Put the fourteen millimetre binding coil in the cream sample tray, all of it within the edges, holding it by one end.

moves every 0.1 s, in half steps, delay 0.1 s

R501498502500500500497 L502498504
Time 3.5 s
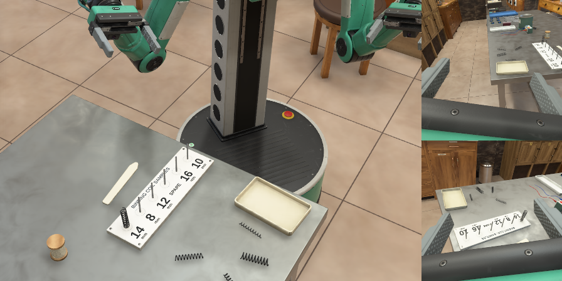C544 R463694522547523415420470447110e459759614 L608693533444511418422526556110e618761629

R499500494502500499500
R496504480504500500493
R491512460508502499500
R486520438513502499491
R481526423517502499500
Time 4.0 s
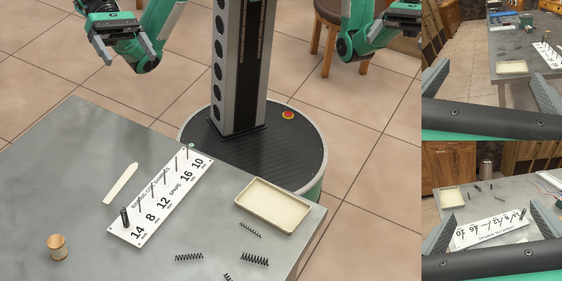C544 R461697513547528416420475446091e454757609 L608693533444512418422526556110e618761629

R481530417517504499490
R482534414519504498500
R483536413519504498488
R484538415519506498500
R485542417521506497488
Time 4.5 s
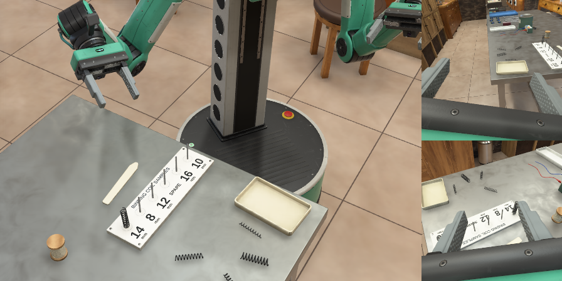C544 R455708489546542421418486445069e445750595 L608693533444512418422526556110e618761629

R488544418521504497500
R490548419521504497485
R495554424521504497500
R499560428521504497500
R502564436519504498500
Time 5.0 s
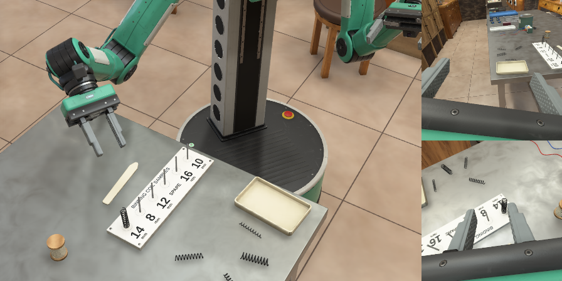C544 R453723467545556430416500446042e442744580 L608693533444512418422526556110e618761629

R507566447514504498500
R509556461511504500500
R509540476506502499500
R507520490
R504506498500502500500
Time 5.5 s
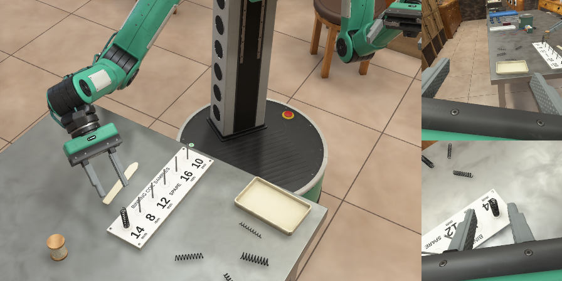C544 R455737457545561435415506447042e444743574 L608693533444512418422526556110e618761629

hold
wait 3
R502496504
R502494505
hold
hold
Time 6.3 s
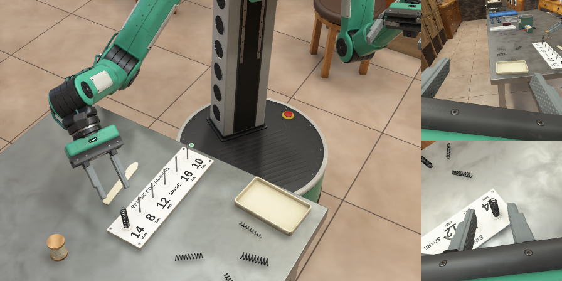C544 R455736457544561434415506448042e444743575 L608693533444512418422526556110e618761629

R501498502500500500496
R506506493
R512514484500500500496
R514522478
R516524477500498500496
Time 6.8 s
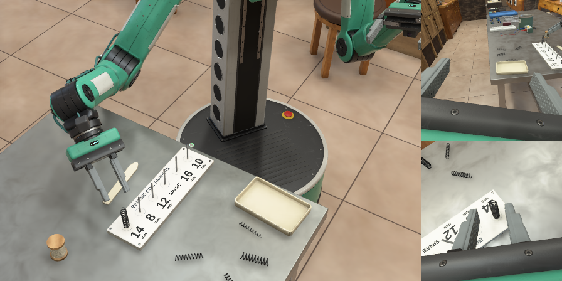C544 R457739454544561435415506448035e446743573 L608693533444512418422526556110e618761629

R513518481
R513512485
R508506494
hold
hold
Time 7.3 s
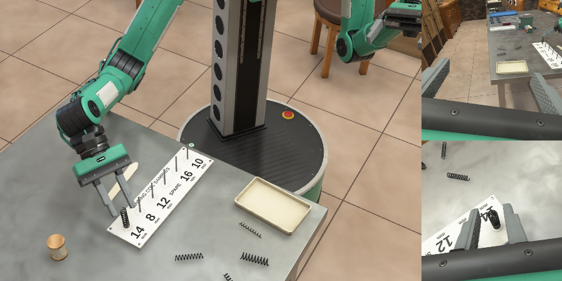C544 R460744450545561435415507448031e448744570 L608693533444512418422526556110e618761629

R499496503500500500496
hold
R501496502500500500496
hold
R501498502500500500496
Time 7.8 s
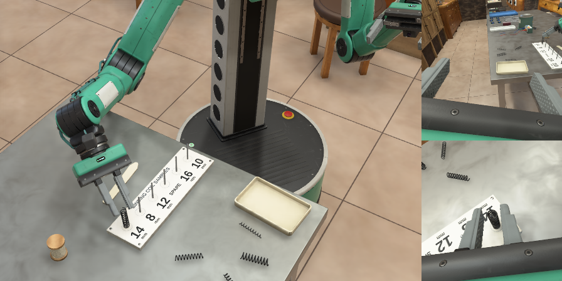C544 R460743450545562435415507448023e448744570 L608693533444512418422526556110e618761629

hold
R501496502500500500496
hold
R502496504498500501496 L501498502
R502498504
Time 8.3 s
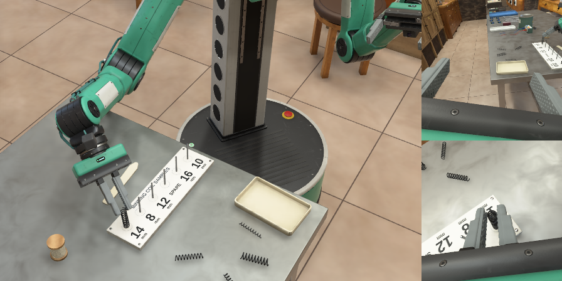C544 R460743450545562435415507448014e448744570 L608693533444512418422526556110e618761629

hold
hold
R501480502500500500497
R501460502500500500497
R501442502500500500497
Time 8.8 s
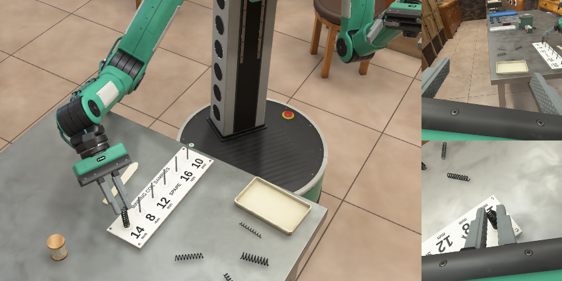C544 R460741450545561435415506448013e447743569 L608693532444512418422526556110e618761629

R502434504500500500497
R502424504500500500497
R509422505501498502497
R532442512501490513497e480470478
R554464518501480522497e478470481
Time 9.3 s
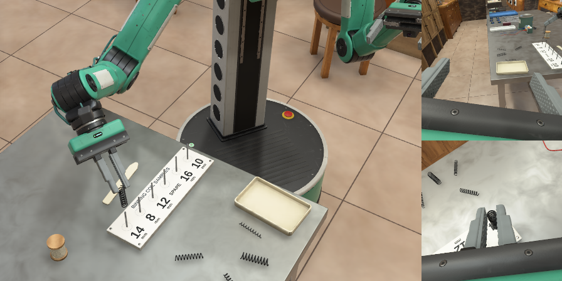C544 R462723450545562436416505446013e443736563 L608693532444512418422526556110e618761629

R558480518501476526497
R555488515501474528497
R553494516502474530497
R553496516502474530497
R553496516503474527497
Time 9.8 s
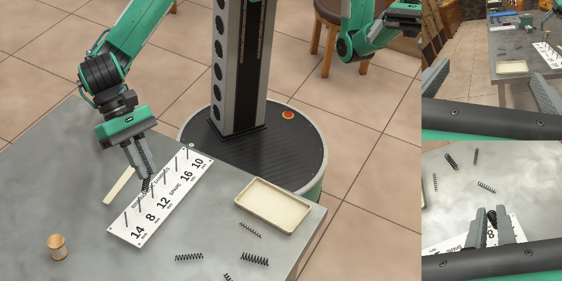C544 R477719454540575447432486428013e439728558 L608693532444512418422526556110e618761629

R551498517503474527506
R551500517501474528500
R552500514501474528500
R553502516501474528500
R551504517501474528500
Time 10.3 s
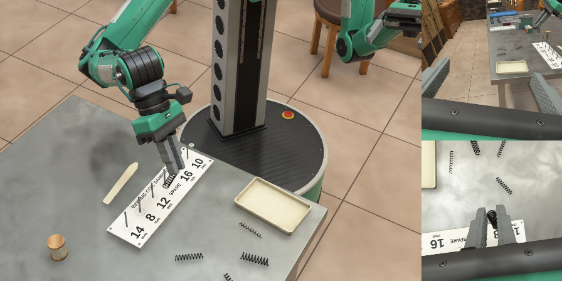C544 R491720457531585458457473414013e440721550 L608693533444512418422526556110e618761629

R550504515501474528500
R552506514503474527500
R552508514501474528500
R550508515501474528500
R550508515501474528500
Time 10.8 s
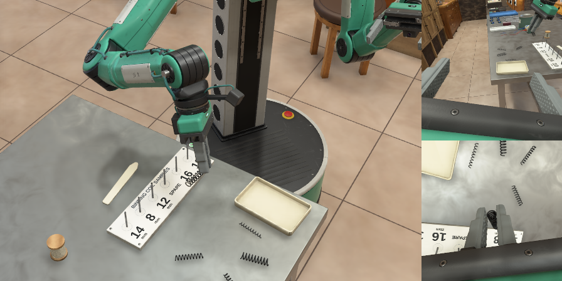C544 R505722461516592465489467406013e446717541 L608693532444512418422526556110e618761629

R550510515501474528500
R550514515504474529500e536488469
R550514515504474529500e529476467
R548516514501474528500e525470467
R548518514501474528500e531480471
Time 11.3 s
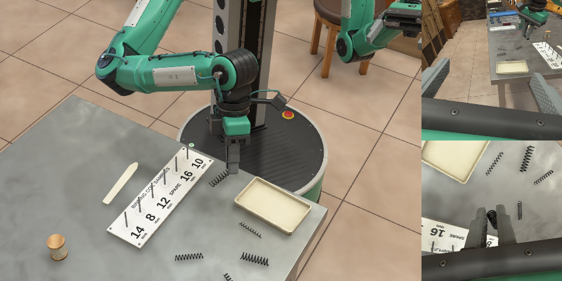C544 R519727464498595469521470407013e454712532 L608693532444512418422526556110e618761629

R548520514501474528500e533476470
R547522512501476528500e535478471
R543524514501476528500e541490475
R543528514503474527500e546500480
R542530512503474527500
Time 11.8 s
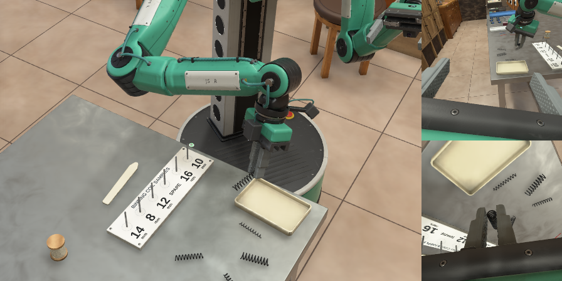C544 R532733467480593468550481415013e465708525 L608693532444512418422526556110e618761628

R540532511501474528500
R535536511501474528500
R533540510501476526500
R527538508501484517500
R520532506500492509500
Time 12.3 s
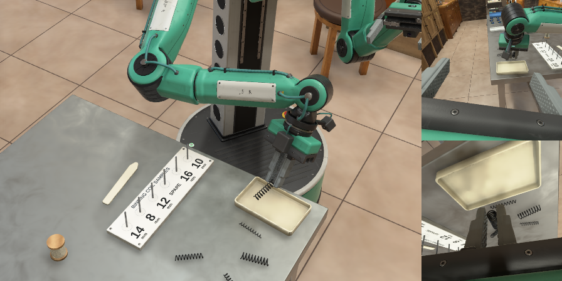C544 R542744469466587464571498429013e475710523 L608693532444512418422526556110e618761628

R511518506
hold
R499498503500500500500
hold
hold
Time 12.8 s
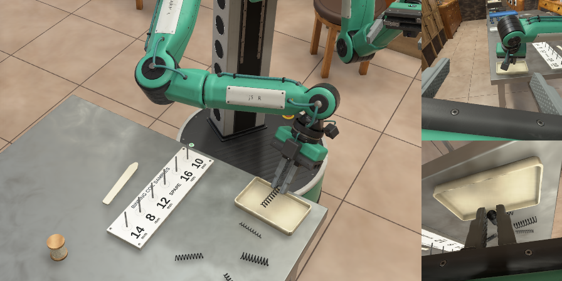C544 R544748470464586463572500431013e477711523 L608693533444512418422526556110e618761628

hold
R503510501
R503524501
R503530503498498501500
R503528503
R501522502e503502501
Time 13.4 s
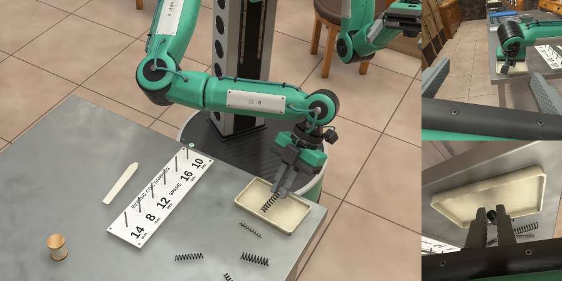C544 R544753470464585462573500431013e477714524 L608693532444512418422526556110e618761628

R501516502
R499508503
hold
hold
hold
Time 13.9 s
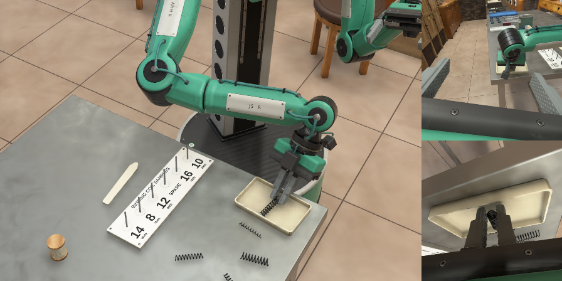C544 R544757470464585462573500431013e477714524 L608693533444512418422526556110e618761629

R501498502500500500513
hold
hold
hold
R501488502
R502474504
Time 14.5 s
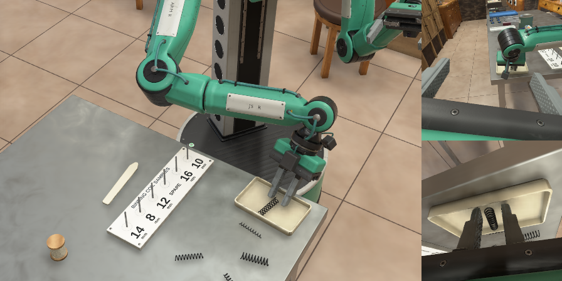C544 R544757470464585462573500431026e477713524 L608693533444512418422526556110e618761629

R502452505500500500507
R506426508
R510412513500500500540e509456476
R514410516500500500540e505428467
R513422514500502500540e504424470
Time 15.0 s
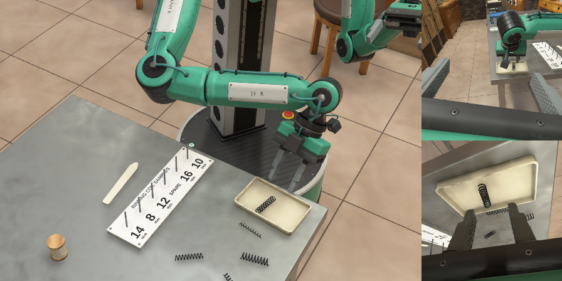C544 R546740471465585462573500432065e477703519 L608693533444512418422526556110e618761629

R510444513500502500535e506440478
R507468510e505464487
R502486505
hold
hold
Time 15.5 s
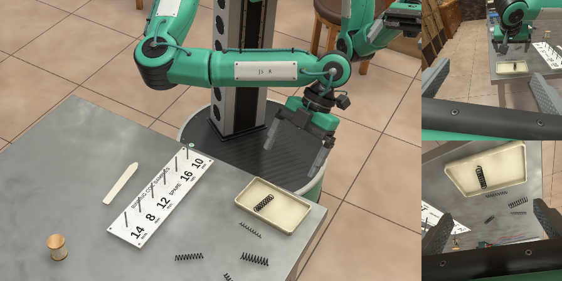C544 R548729473464585462573500431108e477694516 L608693532444512418422526556110e618761629

hold
hold
hold
hold
hold
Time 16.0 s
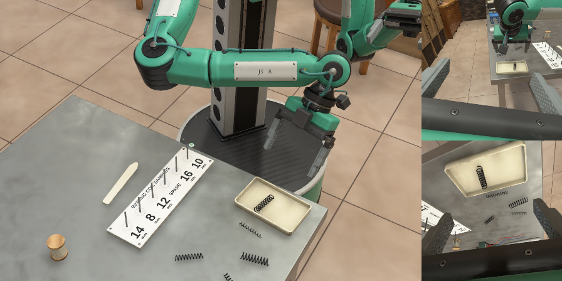C544 R548729473464585462573500431108e477695516 L608693533444512418422526556110e618761629

hold
hold
hold
hold
hold
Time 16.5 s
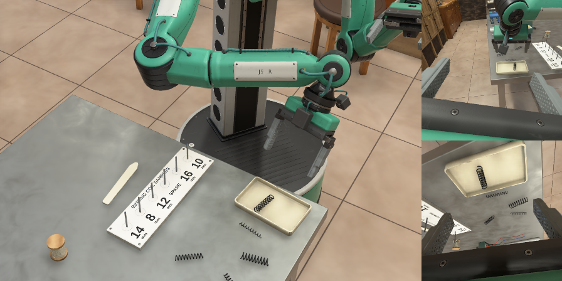C544 R548729473464585462573500431108e477695516 L608693533444512418422526556110e618761629

hold
hold
hold
hold
hold
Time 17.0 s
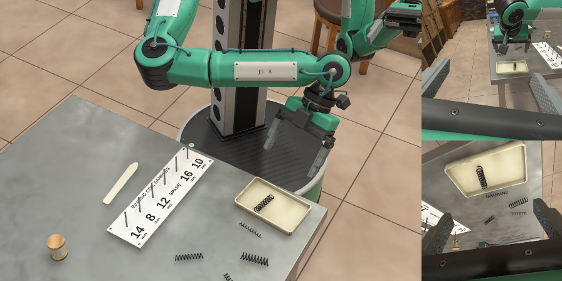C544 R548729473464585462573500431108e477695516 L608693533444512418422526556110e618761629

hold
hold
hold
hold
hold
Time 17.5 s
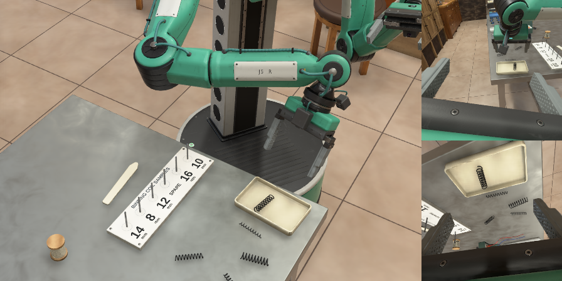C544 R548729473464585462573500431108e477695516 L608693533444512418422526556110e618761629

done
